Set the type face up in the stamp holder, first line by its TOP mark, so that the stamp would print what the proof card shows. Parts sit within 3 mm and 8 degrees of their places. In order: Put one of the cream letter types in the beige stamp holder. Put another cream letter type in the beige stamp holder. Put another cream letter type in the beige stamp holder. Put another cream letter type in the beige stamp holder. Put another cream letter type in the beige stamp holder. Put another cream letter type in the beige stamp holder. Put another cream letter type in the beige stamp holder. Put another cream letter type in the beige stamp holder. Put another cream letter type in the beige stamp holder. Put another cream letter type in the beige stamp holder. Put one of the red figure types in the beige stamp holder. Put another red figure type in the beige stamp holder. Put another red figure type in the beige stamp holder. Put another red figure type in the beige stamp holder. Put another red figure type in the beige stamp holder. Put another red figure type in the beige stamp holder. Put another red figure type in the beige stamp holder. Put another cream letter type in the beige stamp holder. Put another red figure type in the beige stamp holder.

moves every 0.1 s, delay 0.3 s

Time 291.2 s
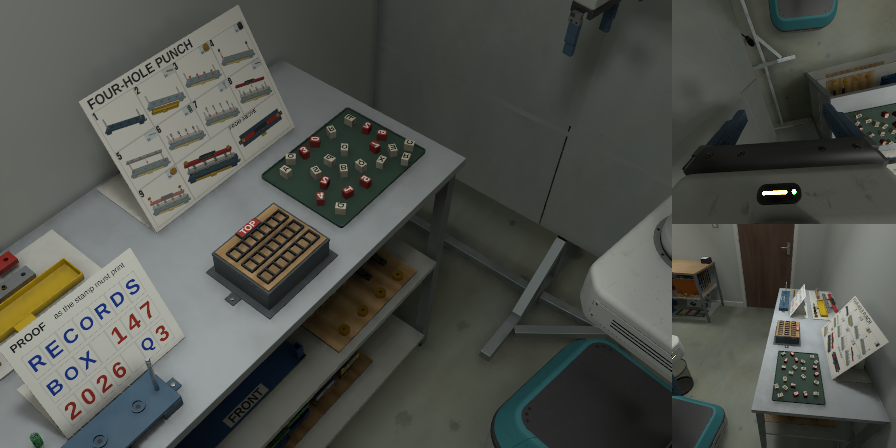C549 R629728567499600500425499434110e657627490

hold
B500500503
B500500511
B500500525
B500500540
R499500499 B500500555
B500501568
R499500499 B500501580
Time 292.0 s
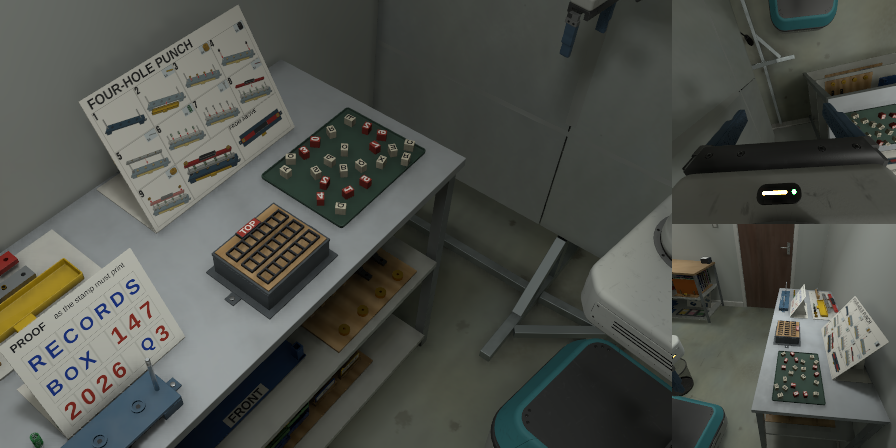C549 R626728566499600499427499432110e657627490

R499500500 B500502590
R499500500 B501503600
B501503607
B501504610
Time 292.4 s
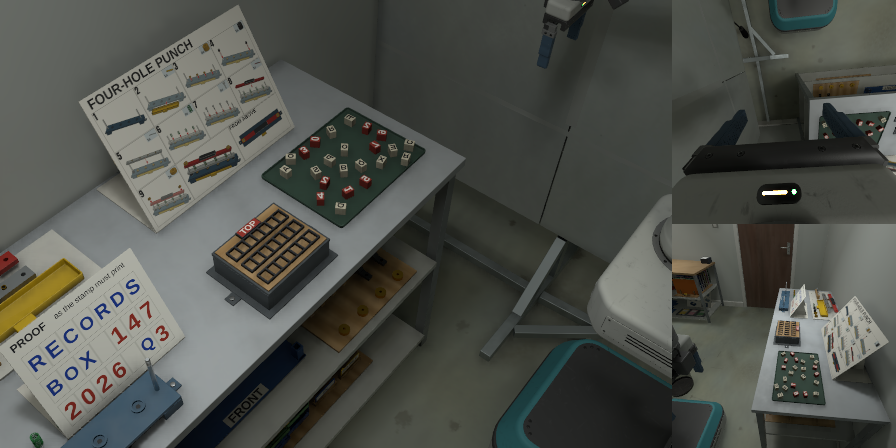C549 R611728557499600499437499422110e653627487

R500500500500499500500 B501505612
R501500500 B501507610
R499500499 B501508605
B499507598
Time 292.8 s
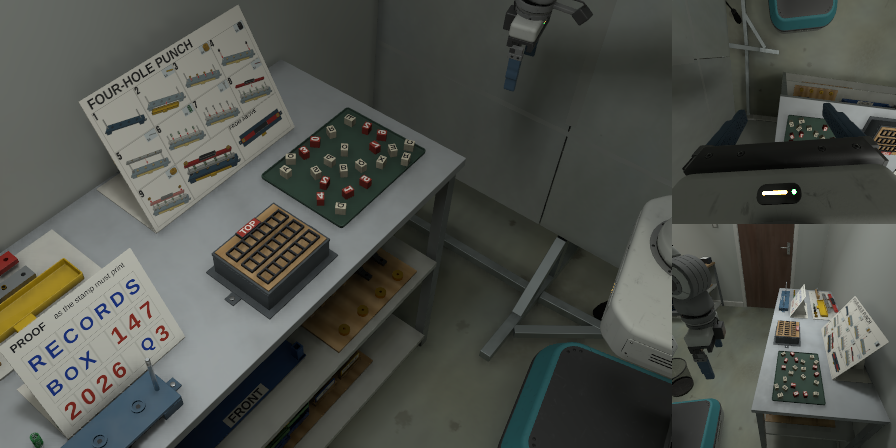C549 R590728541500600499456499410110e646627482

B500510588
R500500500 B502513574
B501511563
B501512551
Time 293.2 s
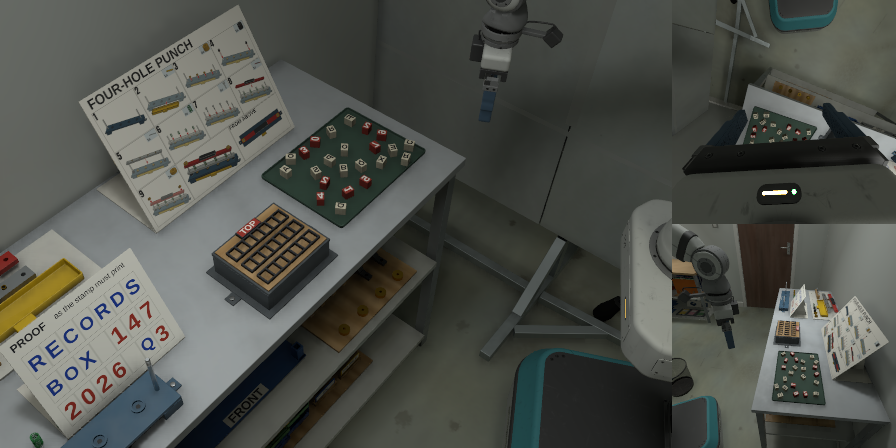C549 R573728520500600499479499402110e641627476

R501499501500501500500 B502514535
R498501499
R501500502 B507514512
R502500503 B516514507
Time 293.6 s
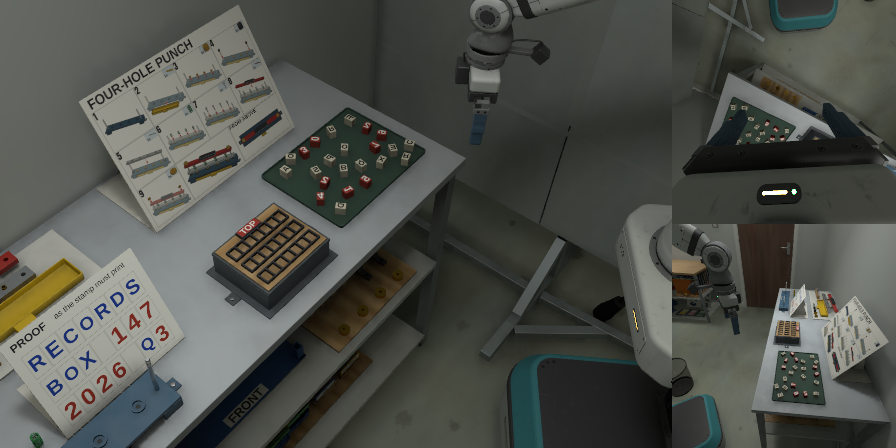C549 R565728506500600499491499400110e639627470

B525513496
B533512485
B539511482
B544510482
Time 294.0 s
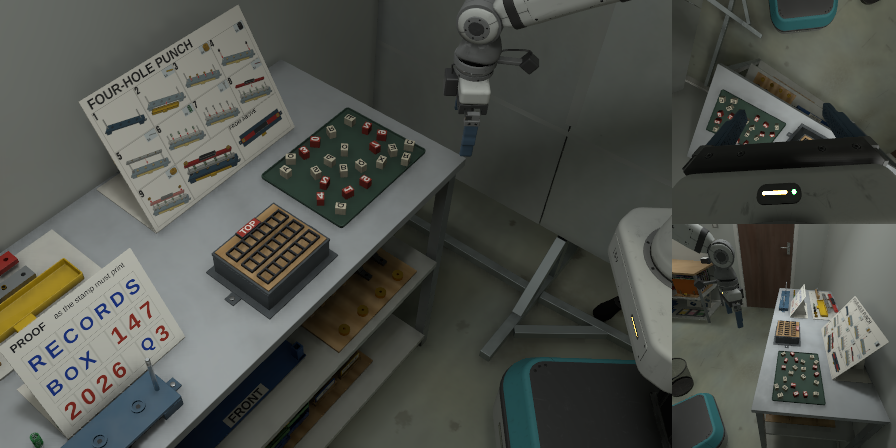C549 R559728500500600499496499400110e635627468

R499500499 B548509482
B550509482
B550508482
B548507482
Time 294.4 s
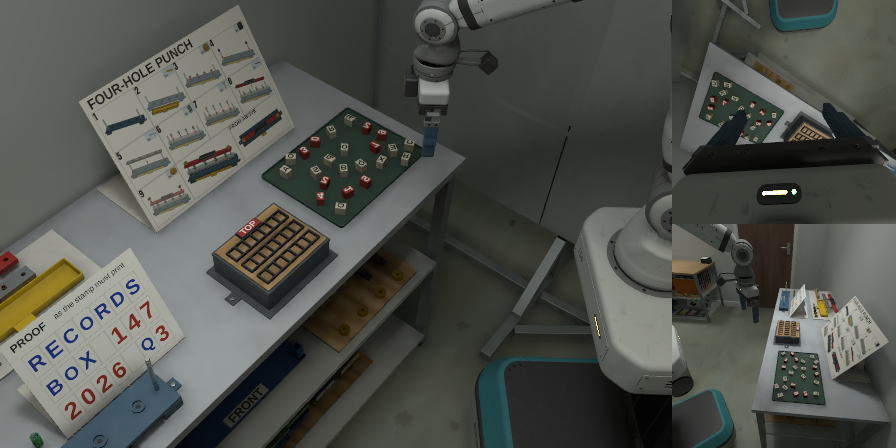C549 R541728500500600499496499400110e619627468

B545507482
B540506481
B533506481
R501499500 B526506481
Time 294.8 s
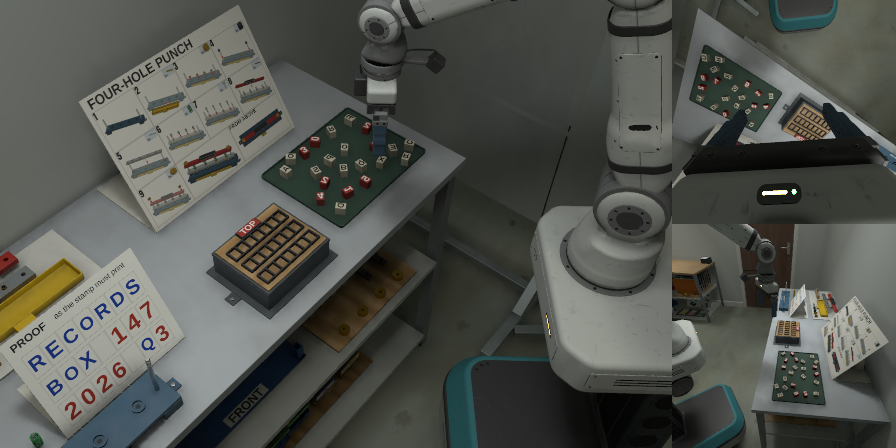C549 R521728501500600499497499400110e598627469

B517506481
hold
hold
hold
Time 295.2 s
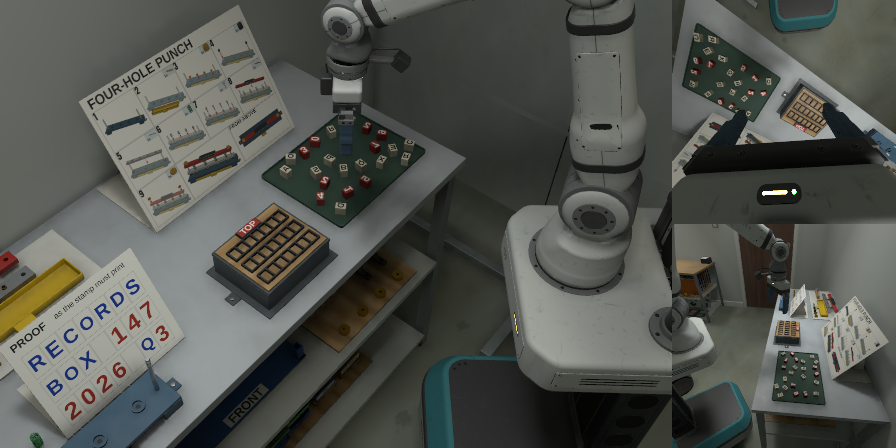C549 R508728501500600499497499400110e585627469

hold
hold
hold
hold
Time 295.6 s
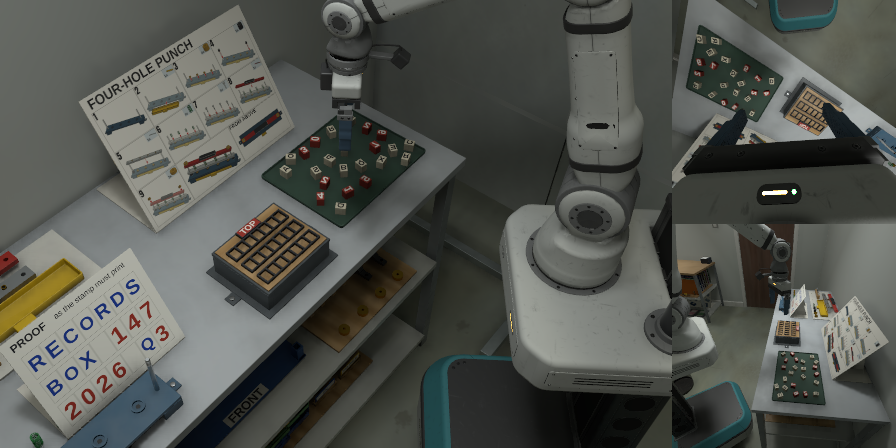C549 R509728504500600499494499400110e583627470

hold
R500500500500500500460 B500500500
R500502502500500500460
R500504505500499500460
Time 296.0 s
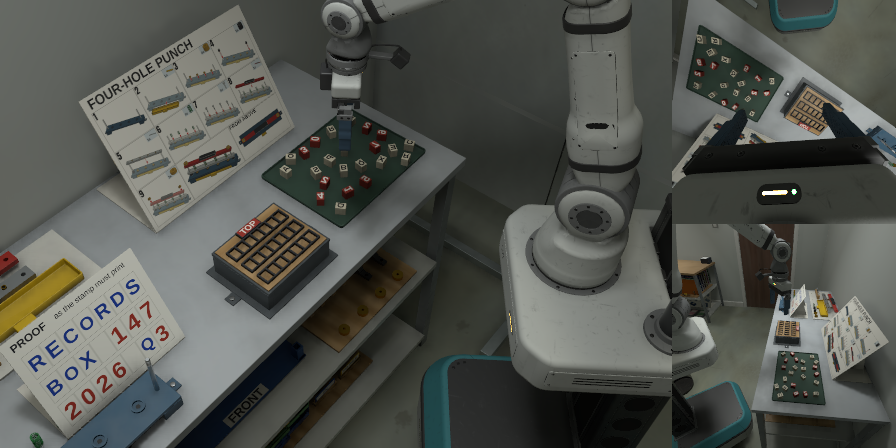C549 R509728504500600499494499400110e583627470

R498513514500497500460
R498521523500496500460
R498528534500494500460
R496533541500492500460
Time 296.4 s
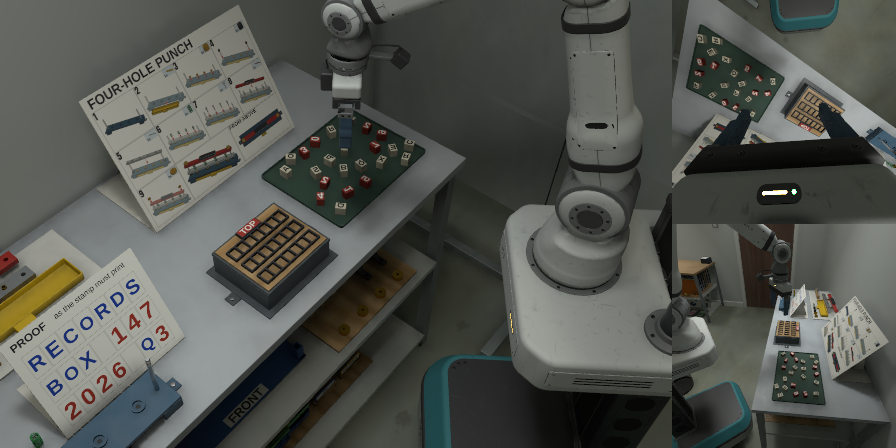C549 R509729506500600499495499400094e583627471

R496536544500492500460
R496536545501492500467
R497536546501491500500
R496537546501491500500
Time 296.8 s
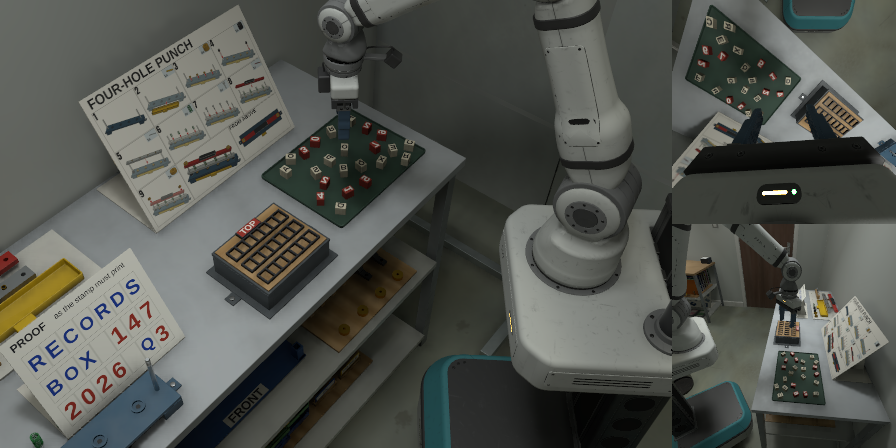C549 R507742521500600499505499400058e574631479

R496537546501492501500
R496536545501492501500
R497536545500491500500
R497536545500491500500
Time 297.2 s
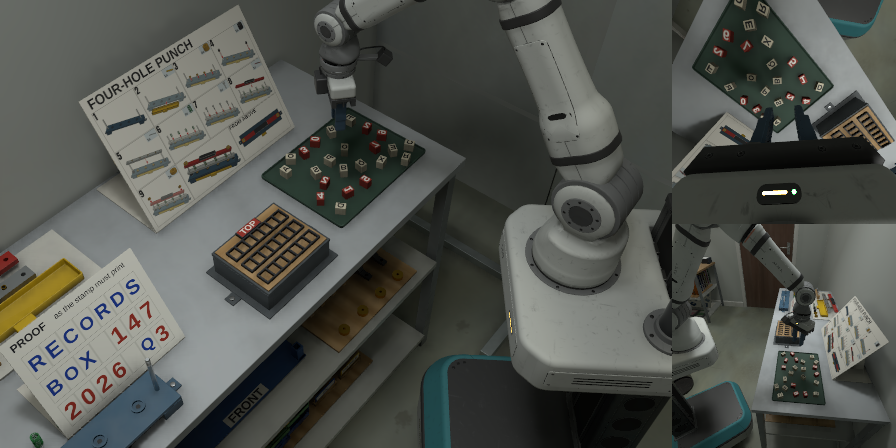C549 R506758541500600499518499402030e563641494

R496536544501492500500
R496534540501493500500
R497530532501494500500
R498524523501496501500
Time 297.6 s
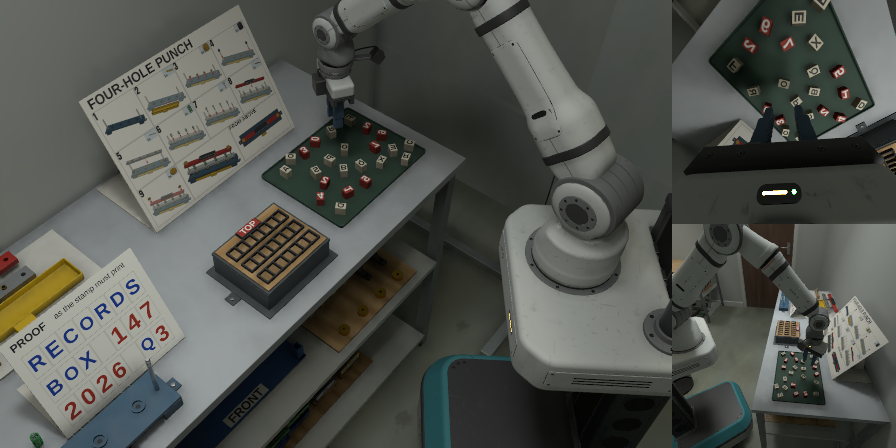C549 R504774561500600499530499405030e555655509

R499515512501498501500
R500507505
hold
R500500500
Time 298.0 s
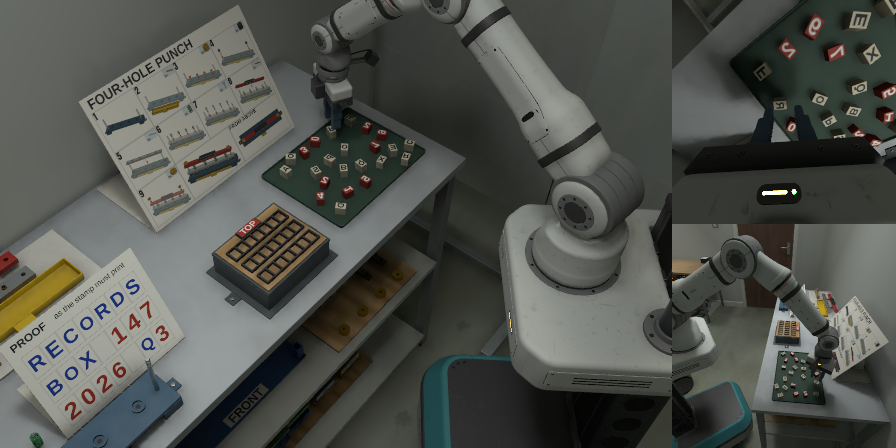C549 R503786573500600500538500407030e551668520

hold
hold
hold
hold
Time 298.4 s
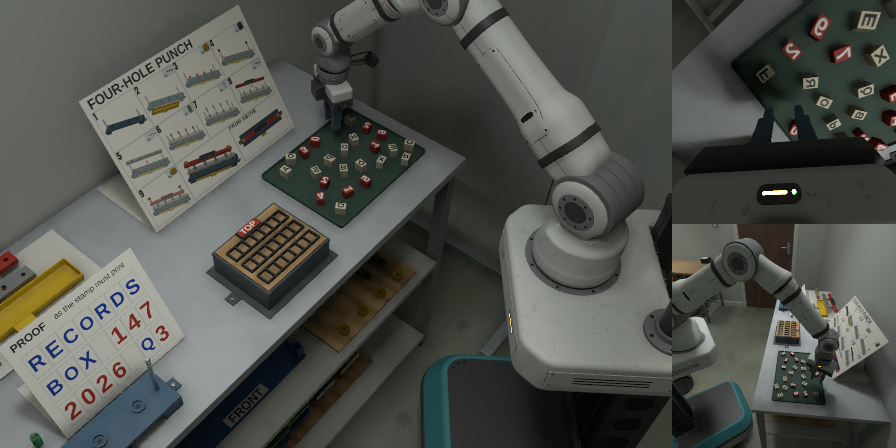C549 R503788574500600500538500407030e551670521

R503499499
R507499497500499500500
R515499492
R522500488500499500500
R524500488500499500500
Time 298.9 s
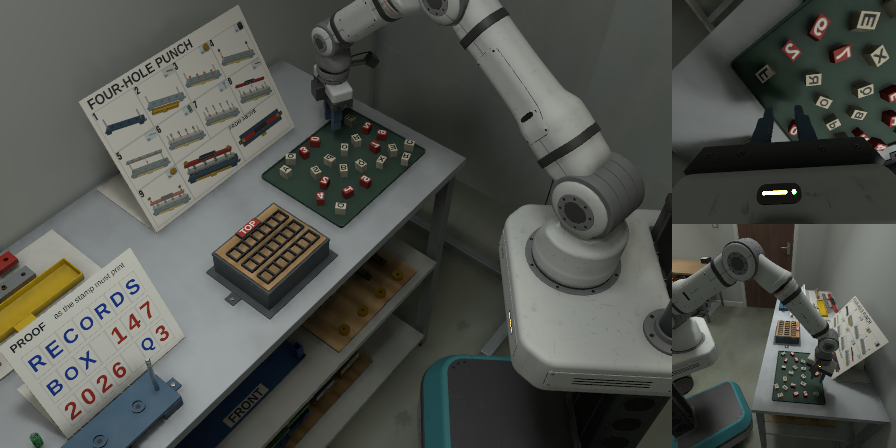C549 R503788574500600500538500407030e551669521

R521501489
R513502492500499499500
R506502496
R502501499
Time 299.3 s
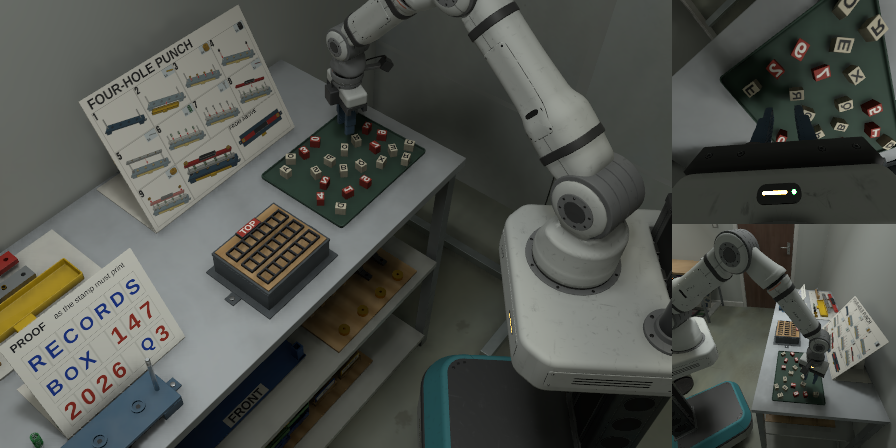C549 R512787570500600500539501408030e555664520

hold
hold
hold
R501502500
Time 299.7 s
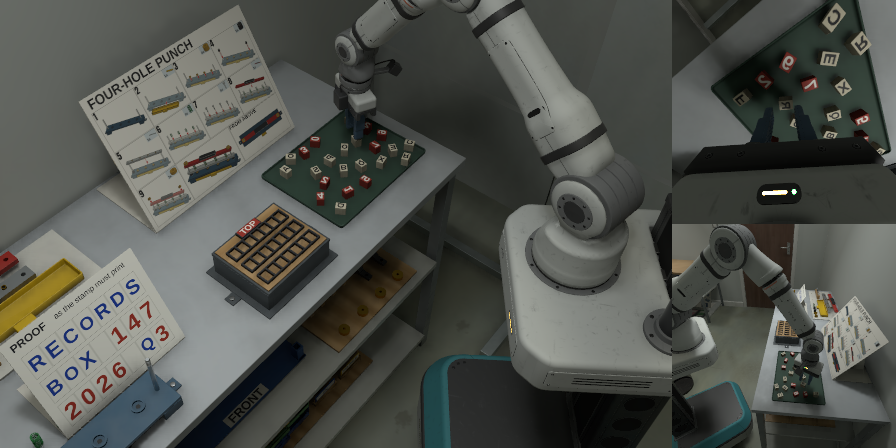C549 R515788567500600501540500408030e556662519

R502503499
R503505499
R503507499
R502510500
R501511500
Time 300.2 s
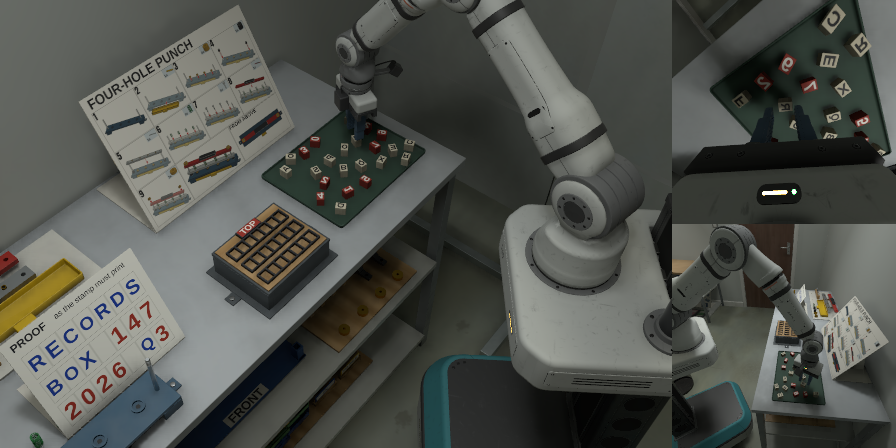C549 R516789567500600500540500408030e556662519

R500509500
R500506500
R500503500
hold
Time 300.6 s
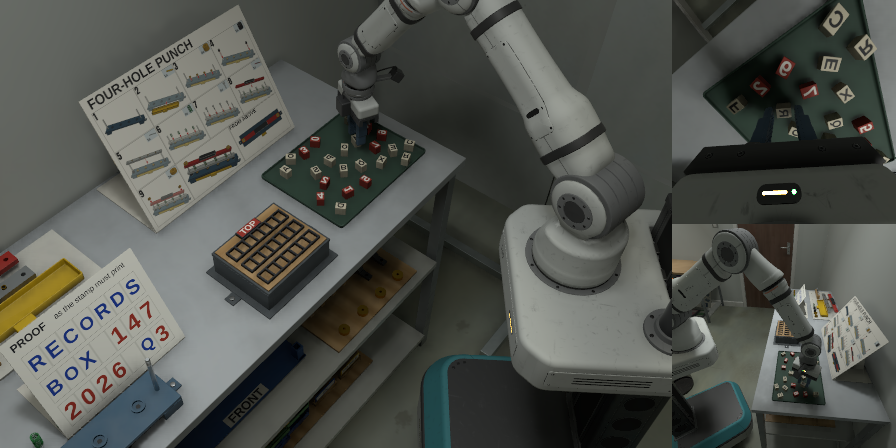C549 R517793567501600500540500408030e555665521

R500500500499500500470
hold
hold
hold
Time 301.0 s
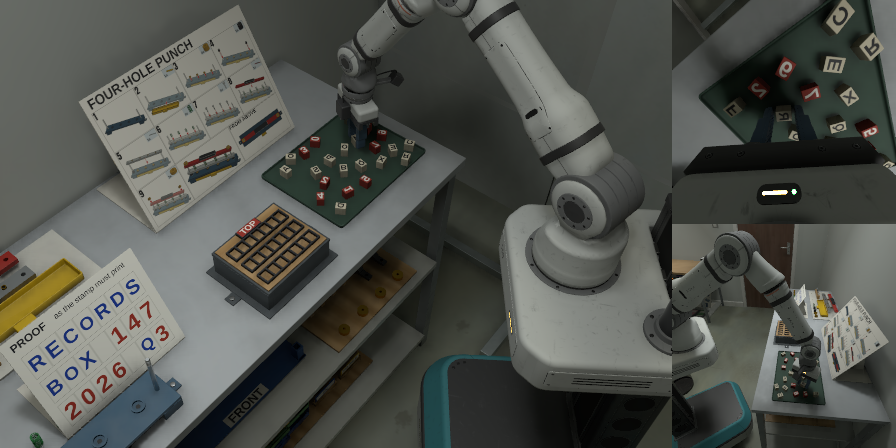C549 R517795567500600500540500408030e555666521

hold
hold
hold
hold
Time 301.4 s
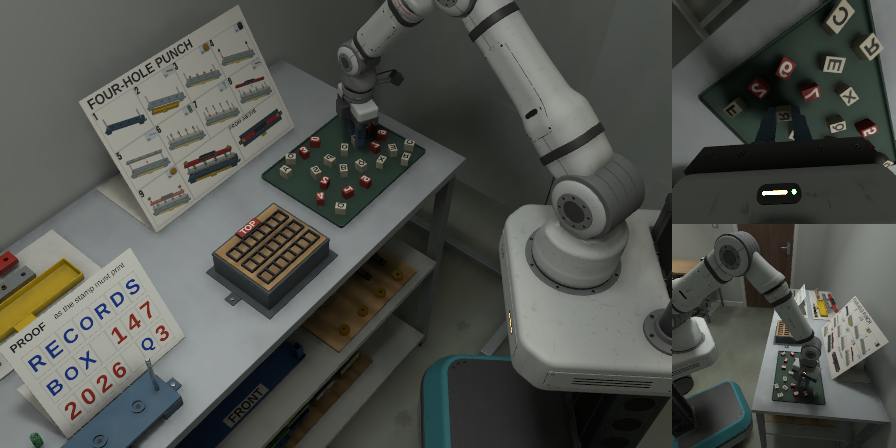C549 R517795567500600500540499408021e555666521

R500496500
R500491500
R500479499500501500500
R499467497500503500500
R495460491500509500500
R491460484499518500500
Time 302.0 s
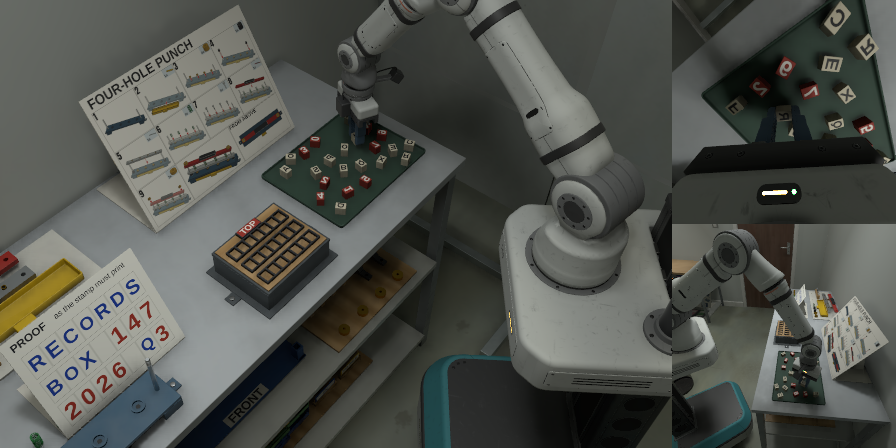C549 R517792567500600500540499408021e555665521

R486469475498528500500
R481481467497537500500
R478491462497542499500
R477497460497545499500
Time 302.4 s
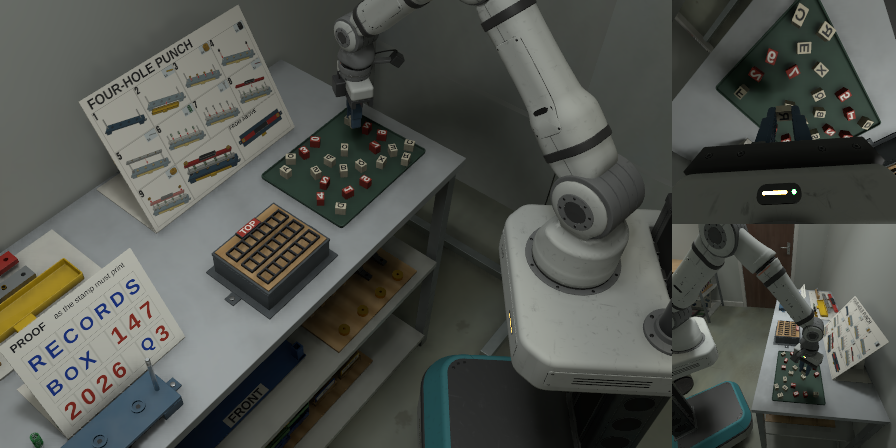C549 R514776562500600499521499402021e559655513

R477500459497546498500
R477500460496546498500
R477500460496546498500
R477499459497546497500
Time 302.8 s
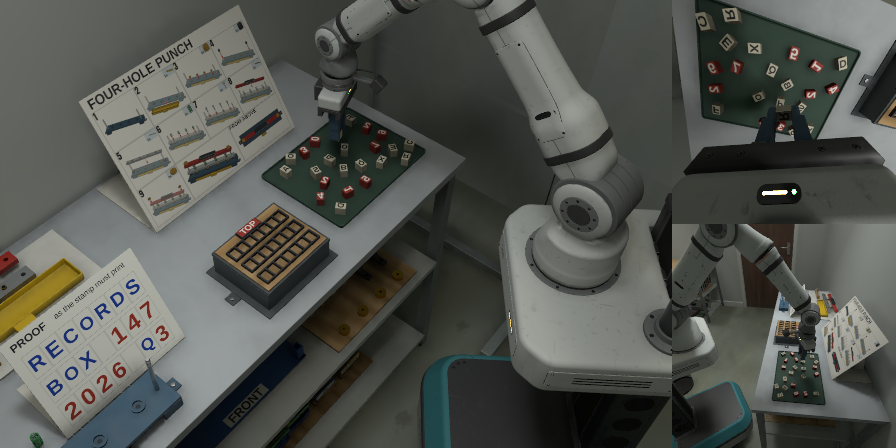C549 R504772545500600495458495409021e556651505

R477499459497545496500
R477500459497545496500
R477500460496546496500
R477500460496546495500
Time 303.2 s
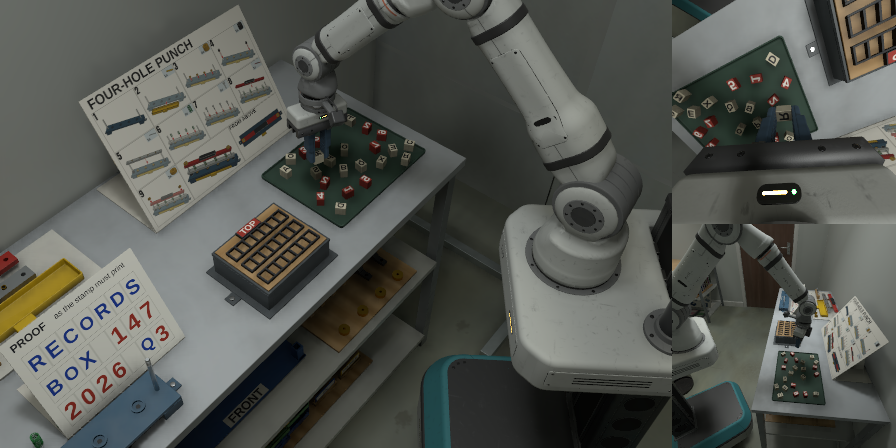C549 R494772527500600490410496457021e551650497

R478500461497544494500
R480500464497540495500
R484503471497532496500
R489507480498523497500
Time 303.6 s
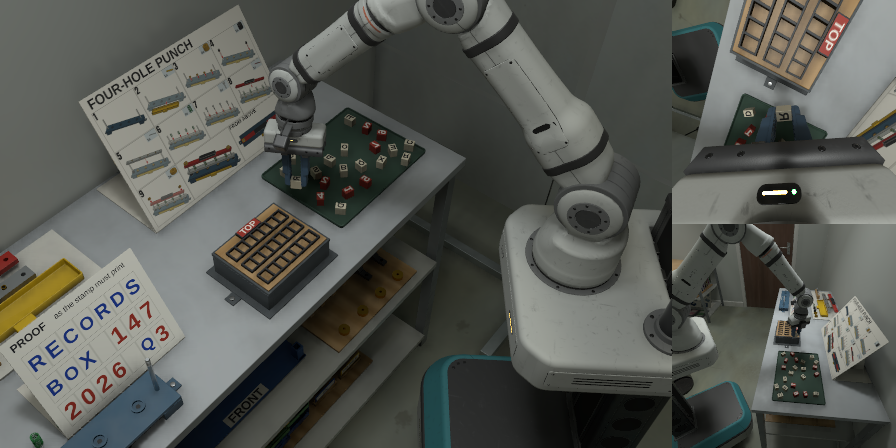C549 R484772510500599486403503524021e546651490

R494508489499513498500
R497507496
R500504499500501500500
hold
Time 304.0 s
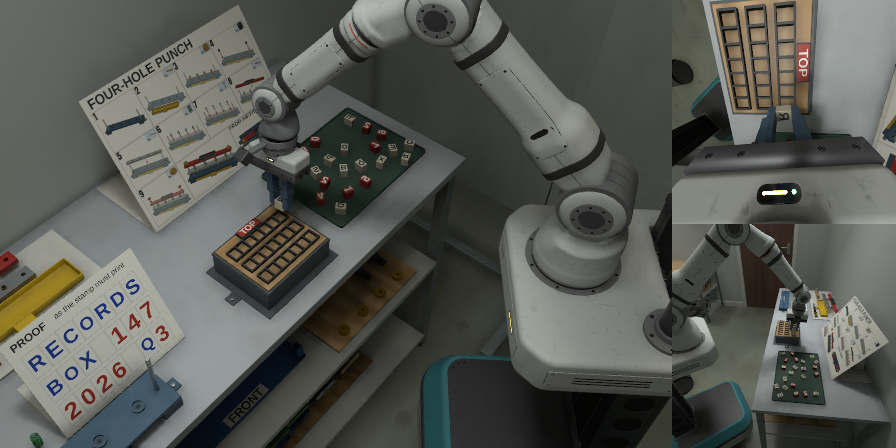C549 R478774499499599483422510562021e541653484

hold
hold
R500500501
hold
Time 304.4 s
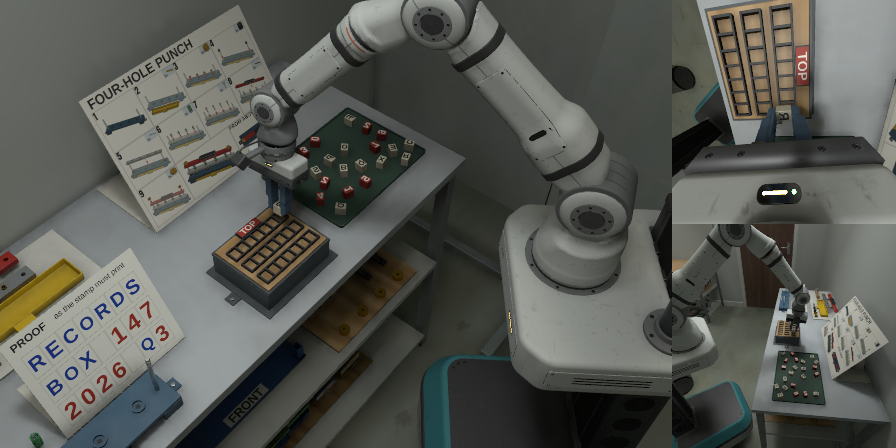C549 R478776498499599483423510563021e540654484

hold
R500500500
R499502501499501500500
R499504501
R499505502
R499505501
R500505500
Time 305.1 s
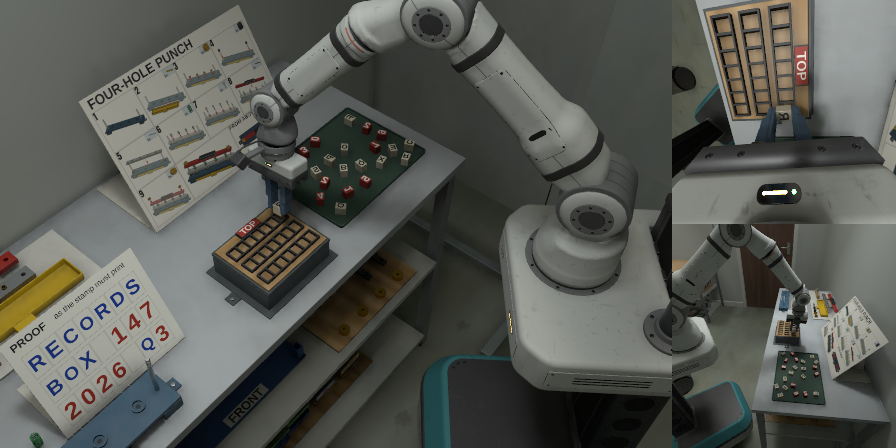C549 R477776498499598482424511564021e540654485

R500504501
R500502502
R500502502502500500500
R500503501508500500500
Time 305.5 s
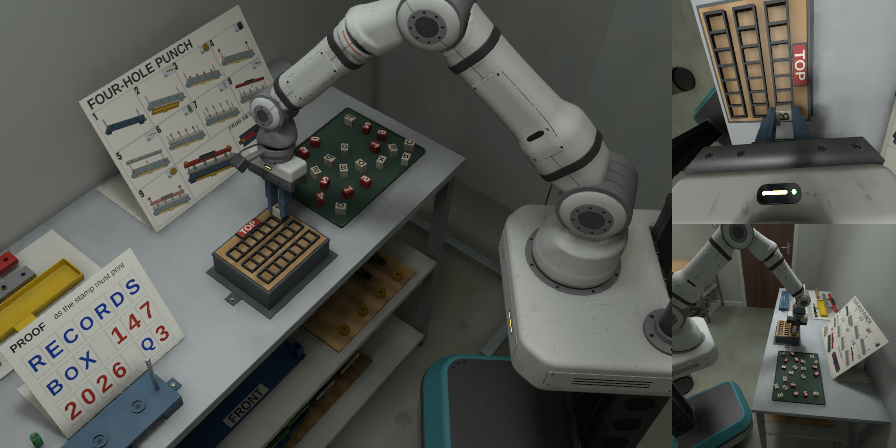C549 R477779499499598482424511564021e539656485

R500503499511500500500
R499503499511500500500
R499503499508500499500
hold
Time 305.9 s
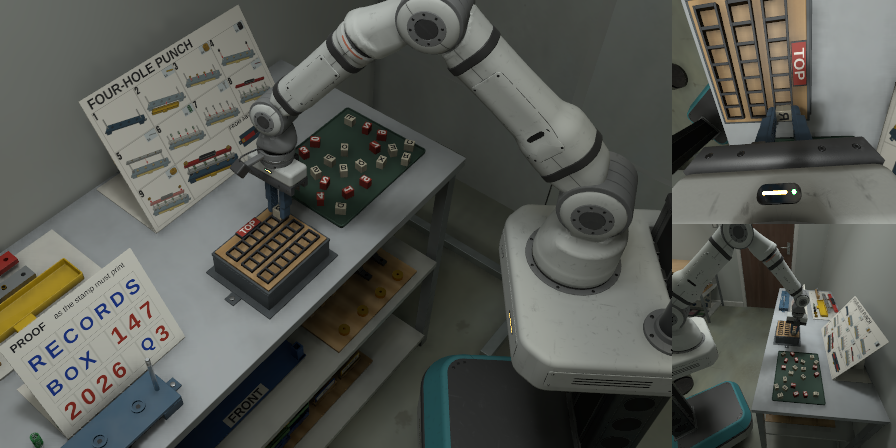C549 R477780499499599490424506565021e538656484

R500500500501500500500
hold
hold
R500500500500500500510
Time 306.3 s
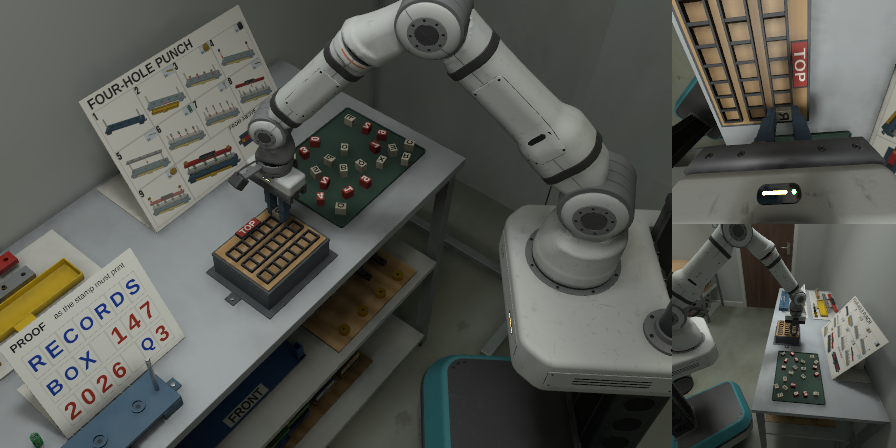C549 R477781499500600499424501565021e538655480

R500499500500500500509
hold
hold
R501498500
R501494500
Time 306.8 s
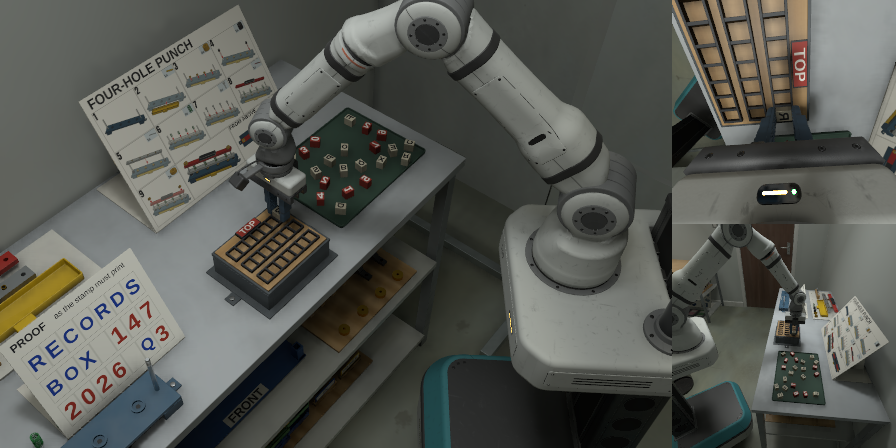C549 R477781499500600499424500565027e538655480

R501489501
R502485503500501500500
R508486508500503500500
R518492517500505500500
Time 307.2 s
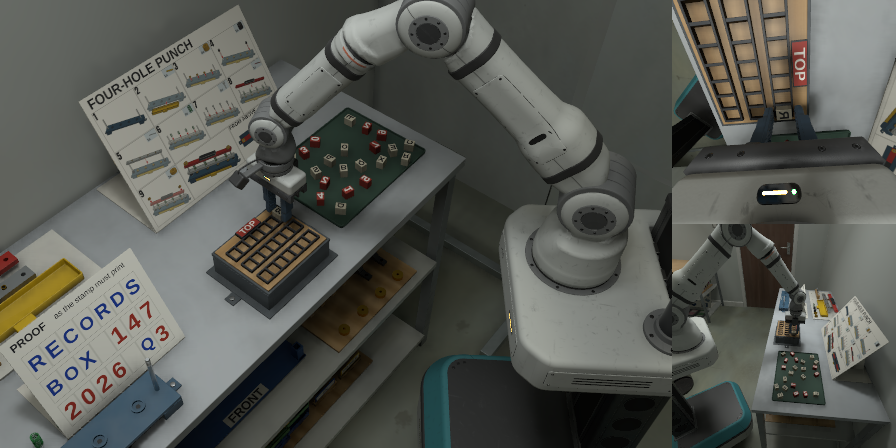C549 R477780499500600499424500565030e538654480

R528498528500508500500
R536500537500511500500
R542500543500513500500
R545502545500514499500
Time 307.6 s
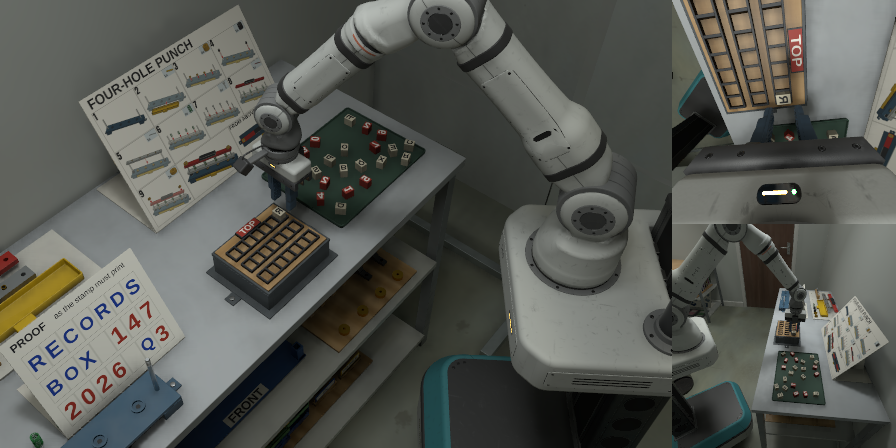C549 R481774503500600499427500568030e543651481

R545505546500514499500
R545509546501513499500
R546512546501513500500
R546515546501514500500
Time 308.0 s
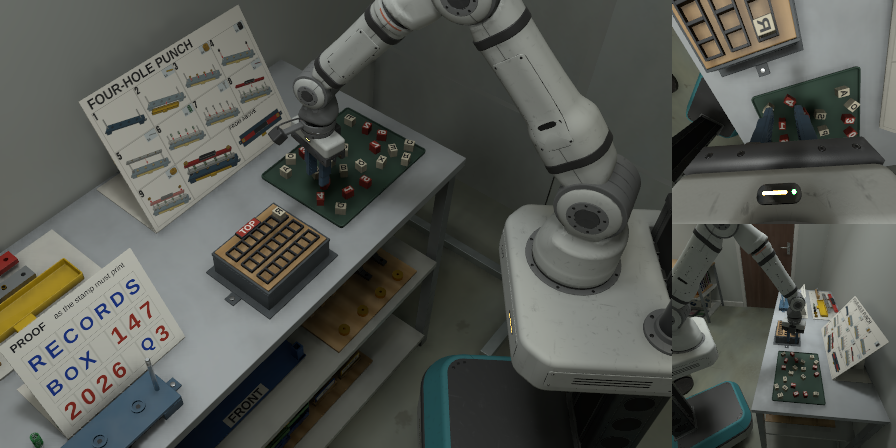C549 R498775520499600499441501580030e551647491

R545517546501514499500
R542517544500513499500
R537515538500511500500
R528513528501508500500
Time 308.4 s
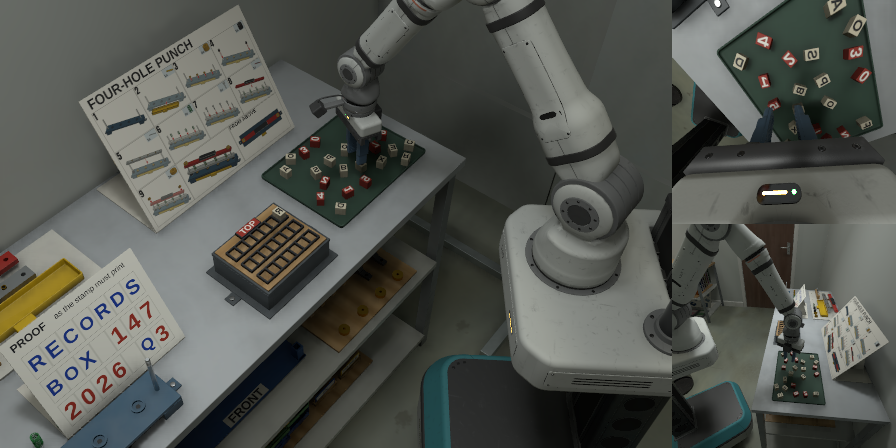C549 R518780540499600499459500591030e559648503

R518510518501505500500
R509506509501503499500
R503502503
R500500500500500500500
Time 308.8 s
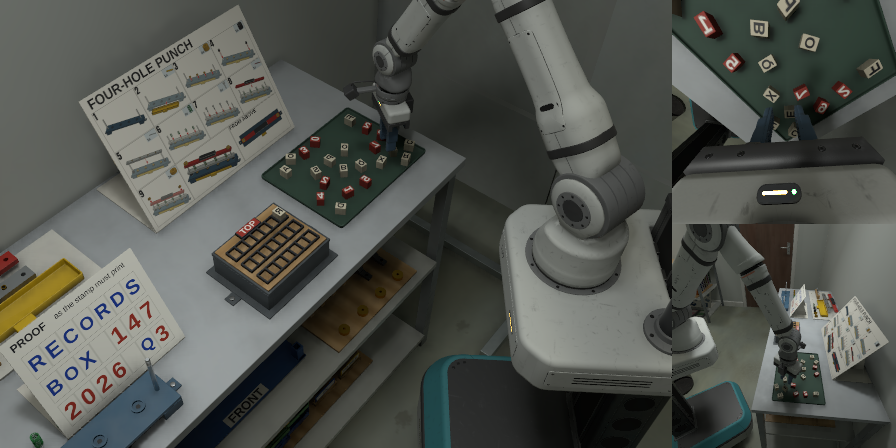C549 R534787557499600499474500597030e566652515

R500500500
hold
hold
R500503500
